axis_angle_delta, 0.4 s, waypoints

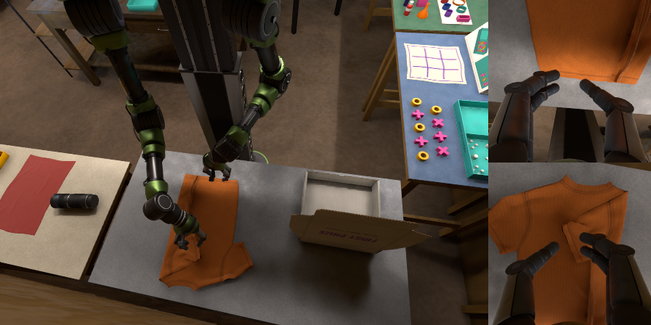R 574 28 906, 36 3 -93, 20 -98 4, 30, tips 0 -24 146, 12 23 147, -12 23 147. L 279 70 900, 5 -1 -100, 0 -100 1, 30, tips 0 24 146, 12 -23 147, -12 -23 147. Base. Camera 742 346 1943, -45 -15 -88, -15 98 -9

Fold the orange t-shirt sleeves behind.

right position: -3.3 -5.5 2.3; rotation: 0.30 0.28 -0.91 6.4; gripper: 3.0; thumb: 0.0 0.0 0.0; index: 0.0 0.0 0.0; middle: 0.0 0.0 0.0
left position: 1.1 8.9 2.9; rotation: 0.12 -0.99 0.10 4.9; thumb: 0.0 0.0 0.0; index: 0.0 0.0 0.0; middle: 0.0 0.0 0.0
base: 0.0 0.0 0.0
